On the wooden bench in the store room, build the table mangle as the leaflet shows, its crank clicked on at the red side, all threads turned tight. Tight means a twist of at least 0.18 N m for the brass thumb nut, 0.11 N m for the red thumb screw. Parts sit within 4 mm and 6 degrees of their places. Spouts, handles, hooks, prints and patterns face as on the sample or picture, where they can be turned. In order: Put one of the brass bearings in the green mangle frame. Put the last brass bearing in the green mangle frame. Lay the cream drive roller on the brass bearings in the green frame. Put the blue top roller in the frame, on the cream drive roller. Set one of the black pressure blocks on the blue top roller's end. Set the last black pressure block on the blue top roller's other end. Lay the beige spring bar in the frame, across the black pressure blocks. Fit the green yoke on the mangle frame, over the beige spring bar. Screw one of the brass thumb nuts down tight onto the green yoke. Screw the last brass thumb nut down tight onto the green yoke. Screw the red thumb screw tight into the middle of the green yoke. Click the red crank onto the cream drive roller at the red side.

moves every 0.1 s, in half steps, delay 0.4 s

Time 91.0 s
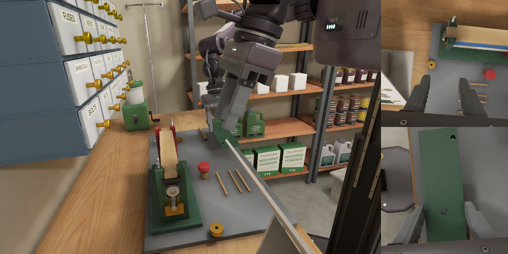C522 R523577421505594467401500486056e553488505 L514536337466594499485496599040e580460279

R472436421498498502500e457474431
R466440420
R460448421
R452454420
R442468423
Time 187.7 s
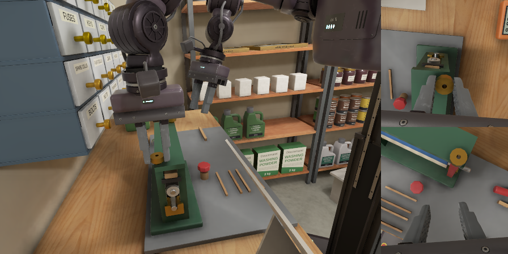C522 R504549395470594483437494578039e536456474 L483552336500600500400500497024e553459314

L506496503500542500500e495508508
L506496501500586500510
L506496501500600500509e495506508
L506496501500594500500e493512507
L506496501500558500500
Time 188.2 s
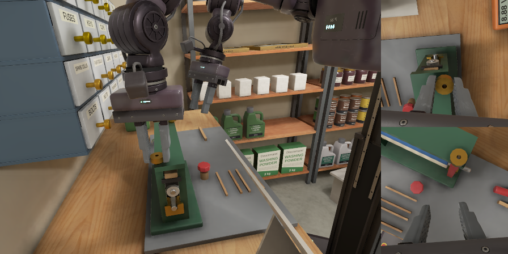C522 R504549394470594483437494578039e536456474 L483552336500600500400500506024e553459314

L504498500500512500500
L502500500500460500500
L502500500500420500500
L504500498500402500500
L504500498500400500500
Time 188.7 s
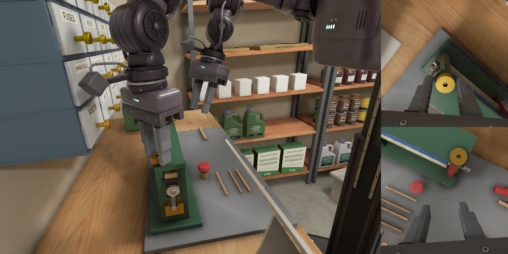C522 R505549395470594483437494578039e536456474 L484552336500600500428500570033e553459314

L504500500500402500500e496516504
L504498500500402500500
L504496500500402500500e495508508
L504500500500402500500e497500510
L504500500500400500500e497500510
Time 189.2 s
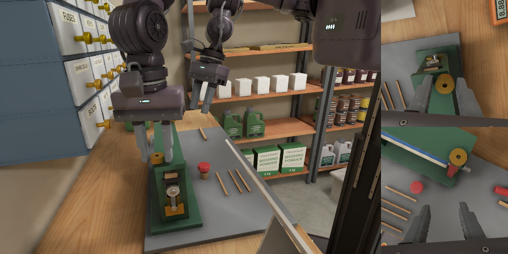C522 R504549395470594483437494578039e536456474 L484553336500600500401500490033e553464312

L504498500500400500500e495504512
R502498500 L504496498500402500500e495504510
L504498500500402500500e497504508
L504500500500402500500e497504508
L504498500500402500496
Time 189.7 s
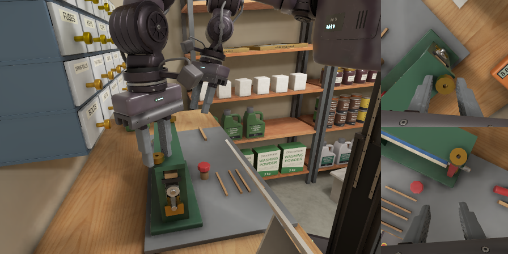C522 R504549395470594483437494578039e536456474 L484552336500600500451500413033e553464312

L504498500500400500500
L504500500500408500496e495518506
L504500498500444502500
L504498500500482502496
hold
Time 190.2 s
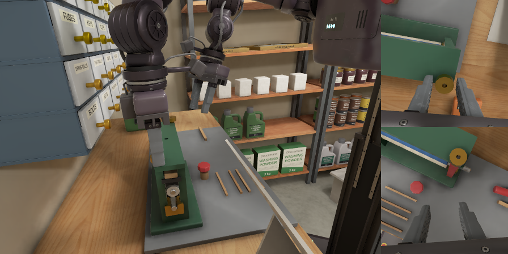C522 R504549395470594483437494578039e536456474 L484552336500600500534500406033e552465312

L504498500500500500496
hold
L504498500500500500496
L504498500500500500505
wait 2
L504498500500542500500
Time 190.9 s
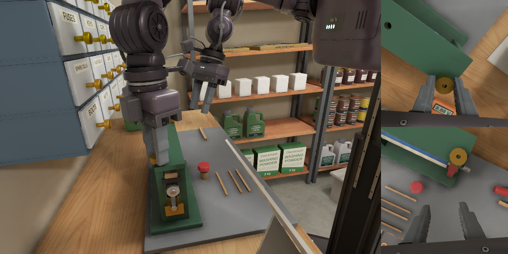C522 R504549395470594483437494578039e536456474 L483552336499600500564500423025e552467311

L504498500500584500500
L504498500500598500500
L504498500500598500500e496482518
L504498500500598500500
L504498500498598500500
L504498500498598500500
L504498500500598500500
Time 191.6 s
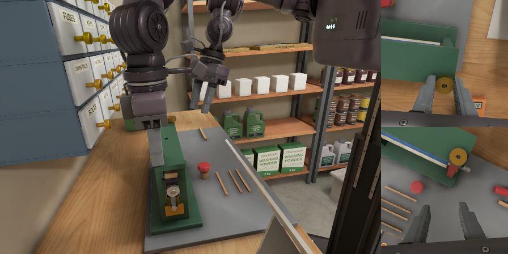C522 R504549395470594483437494578039e536456474 L484552336499600500509500400025e553465311

L504498500500598500500
L504498500498598500500e497502512
L504498500498598500500e495510508
L506498501500590500500e495508506
L506498501500558500500
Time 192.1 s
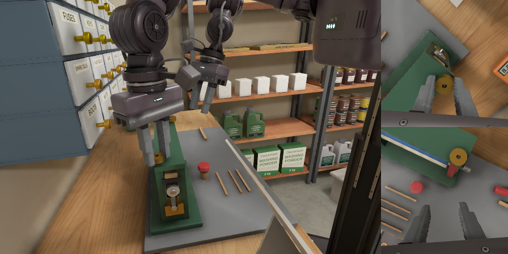C522 R504549395470594483437494578039e536456474 L483552336500600500425500434025e553459314

hold
hold
hold
L506498501500542500500e495506508
L506498501500586500500e495506508
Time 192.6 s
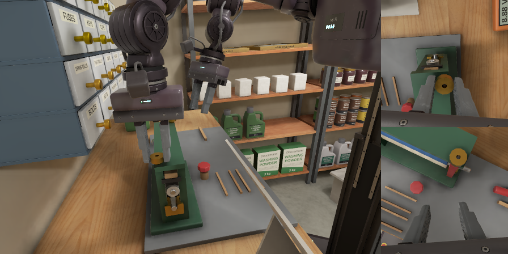C522 R504549395470594483437494578039e536456474 L483552336500600500400500500025e553459314

L506498501500600500500e495506508
L506498501500596500505e495508506
L506498501500562500505
L504498498500522500505
hold
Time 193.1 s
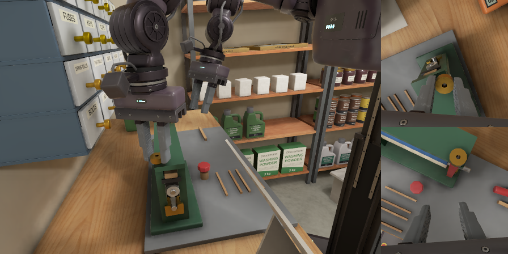C522 R504549395470594483437494578039e536456474 L483552336499600500409499541024e553459314

hold
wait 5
L502498496
hold
hold
L502498496500500500510
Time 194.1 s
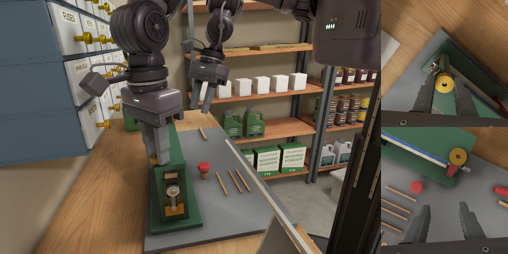C522 R504549395470594483437494578039e536456474 L484552336500600500429499571025e553459314

L502498496500500500507
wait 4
L504498500500480500500
L504498502500440500500
L504500500500414500500
L504500500500406500500
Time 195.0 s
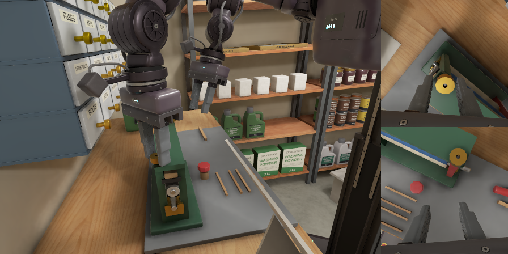C522 R504549395470594483437494578039e536456474 L483552335500600501429499571032e553459314

L504500500500406500500
L504498500500406500500e495512506
L504498498500406500500e495502512
L504498500500406500500e495502512
L504498500500406500500
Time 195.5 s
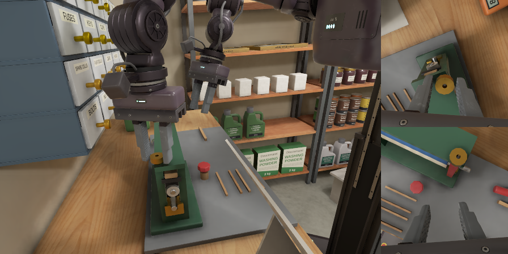C522 R504549395470594483437494578039e536456474 L483552336500600501402500521032e553463312

L504498500500406500500e495508510
L504500500500428500500
L504498500500466500500
hold
hold
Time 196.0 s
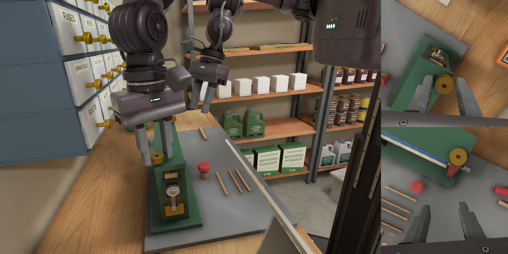C522 R504549395470594483437494578039e536456474 L483552336500600500424500435032e553465312

L504500500500502500496
hold
L504498500500500500496
L504498500
L504498500500500500496
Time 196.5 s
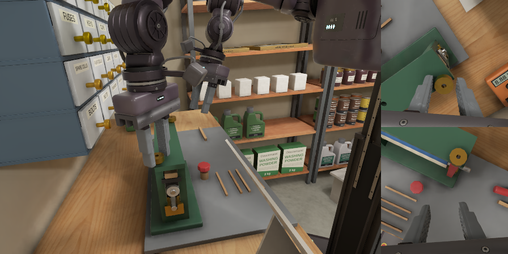C522 R504549395470594483437494578039e536456474 L484552336500600500449500414032e553465312

hold
L504498500500500500496
hold
L502498500500500502496
hold
L502498500500522500496
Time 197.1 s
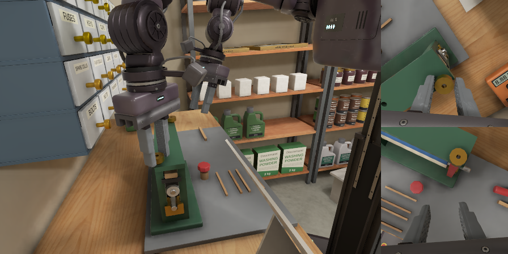C522 R504549395470594483437494578039e536456474 L484552336500600500449500414026e553465312

L502498500500558500505
L504498498500564500500
L504498498500534500505
L504498498500510502500
hold
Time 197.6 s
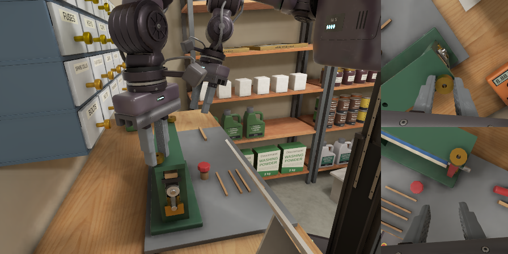C522 R504549395470594483437494578039e536456474 L484552336500600500444500417025e553465312

hold
hold
hold
L504498500498526500500
L504498500498550500500e496488518
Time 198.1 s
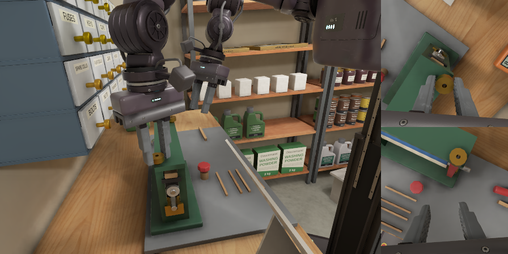C522 R504549395470594483437494578039e536456474 L483552336500600501422500437025e553463312

L504498500500536500500
L504498500500512500500
L504498500500502500505
hold
hold
hold
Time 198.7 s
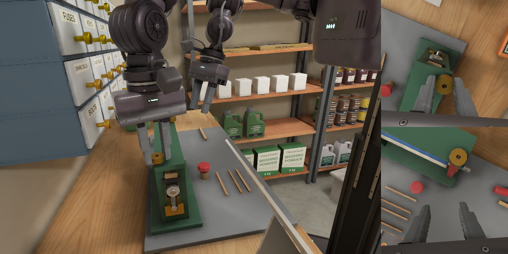C522 R504549395470594483437494578039e536456474 L484552336500600500409500458024e553461313

L504498500500498500500
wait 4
L504498502
hold
hold
L504498502500504500500
L504498502500510500500
hold
hold
R501498508502494500500 L506498503500502500516
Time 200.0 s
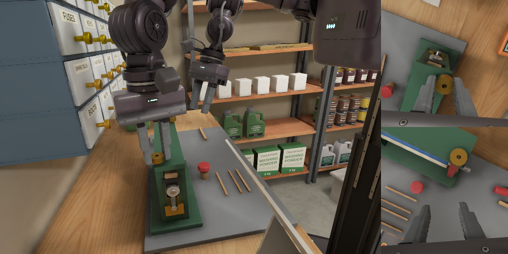C522 R504549394470594483437494578039e536456474 L484552336500600500409500458024e553461313

R500498520506488503500 L506496503
R498498534510482505500 L506482503
R498498542512476505500 L511466507500498500500
R497498546512472505500e515490526 L530460523500486502500
R497498548513472505500 L550476540500474500507
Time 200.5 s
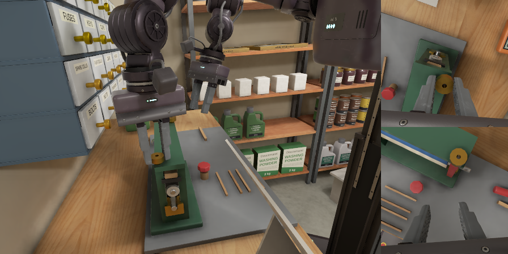C522 R504549395470594483436493576039e536456475 L483552336500600500407500462024e553461313

R495498548513472507500 L557490548500468498500e507492491
R493500548513472505500 L557498550500468498500e506486497
R493500548515472506500 L553506552500468498500e502494500
R493498546515472506500e513508528 L549512551500466498500e496508502
R495498546513472505500e515520534 L543520551500466500500e491518507
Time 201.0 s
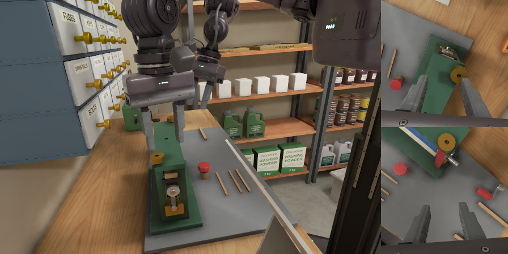C522 R503549407469594486421482558039e540454482 L489546341500600500412499453047e555458310

R495500544514474503500e515516530 L535528548500466500500e486514519
R497498532510480503500e510506517 L527538547500466498500e483512528
R498498520506486503500 L517546544500466498500e478526532
L509554543500466500500e476538536
R502500500502498500500 L503558543500466500500
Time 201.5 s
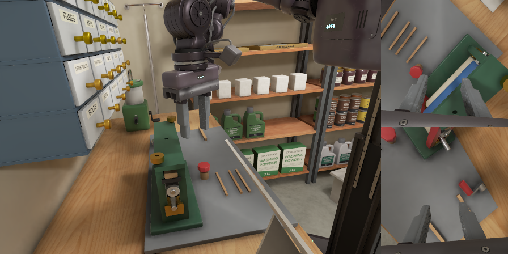C522 R500549420467594490409472531039e545455491 L503549355500600500431500427047e556457309

R502498498 L500560538500468500500
L502558536500470500500
L501546528500476500500
L502530518500484500500
L503512508500492500500
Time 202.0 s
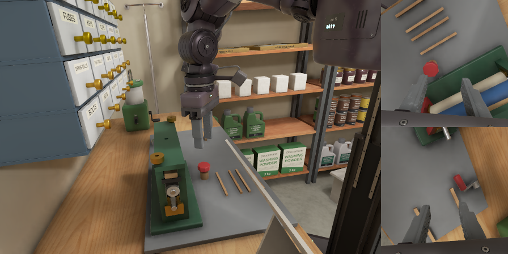C522 R499549425467594491407469519039e548456495 L506562368502600499459500409047e551465317

L502502500
hold
hold
hold
hold
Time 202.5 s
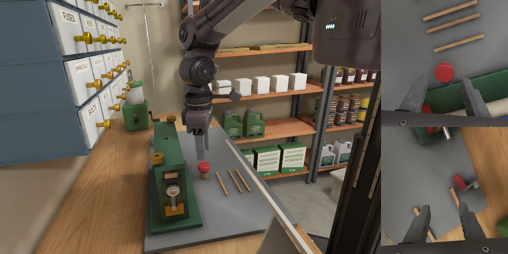C522 R499549425467594492407469519039e548456495 L506573376503600499478500403047e548474324

hold
R504498496 L502498496
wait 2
R502498498
hold
L502506498
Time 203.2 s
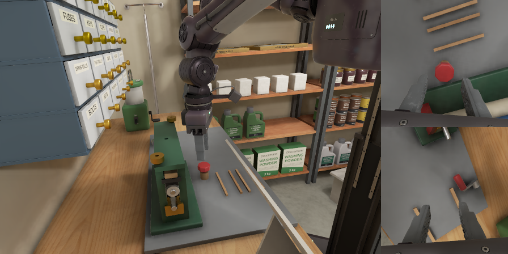C522 R499549425467594492407469519039e548456495 L506573375503600499477500403047e548474324

L504522498
L504534498
L504540498
L504536500
L502530500
L502518498e497508512
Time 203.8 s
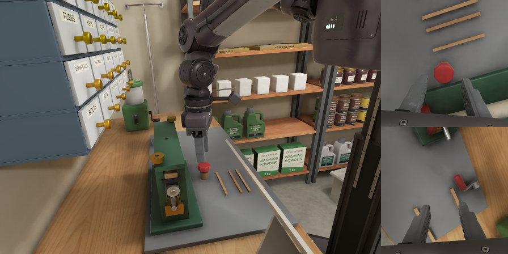C522 R499549425467594492407469519039e548456495 L506576375503600499478500403047e548475324

L502506496
L504498498500502502500
hold
L502498498500500500460
L502498498500500500460
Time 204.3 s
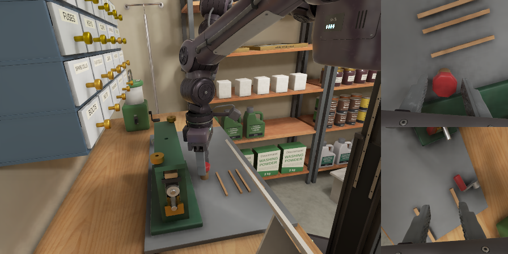C522 R499549425467594492407469519039e548456495 L506585375503600499478500403047e547480326

L502500498500500500460
L502500498500500500461
hold
hold
L504490498
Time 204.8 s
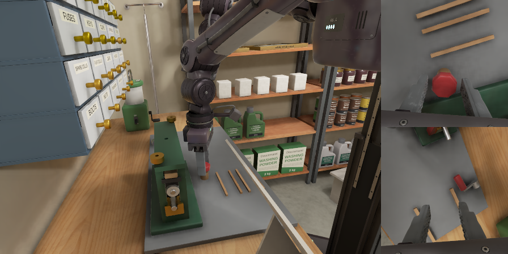C522 R499549425467594492407469519039e548456495 L506585375502600499477499403035e547480326

L504472498
L500452498500498500500
L500438496500496498500
L493426491500490500500
L483416486500480500500e504458498
L478412482500472500500
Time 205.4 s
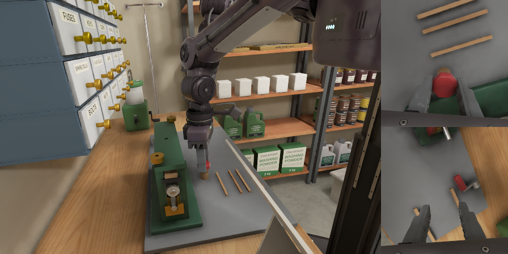C522 R499549425467594492407469519039e548456495 L506581375502600499477499403033e547477325

L472412479500468502500e508452501
L470416477500468502500e509448509
L466420476500466502500e508454515
L457436469500466502500e506466521
L446458462500468502500e499486528
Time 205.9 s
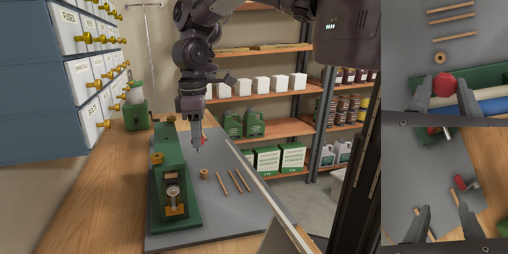C522 R499549425467594492407469519039e548456495 L502562373503600499491499400033e549468322

L448482464500474502500e495506528
L465504474500482502500e491518523
L483512486500490502500e494514515
L497506494e497508508
hold
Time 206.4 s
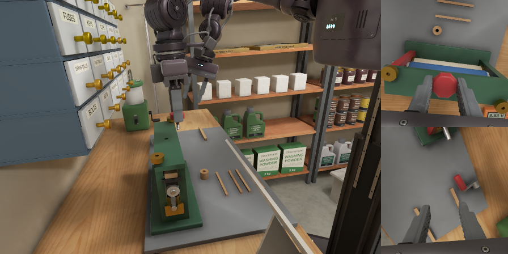C522 R499549425467594492407469519039e548456495 L490543365501600500523499403033e551457326

hold
hold
hold
hold
L504500496
